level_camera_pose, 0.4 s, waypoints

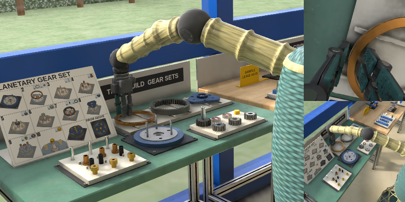R -151 571 1814, 0 100 0, 61 0 -80, 28. Camera 615, -2 28 96, 100 6 0
R462643704500600500561500420028

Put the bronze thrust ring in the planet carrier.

R462642704499600501561501420000
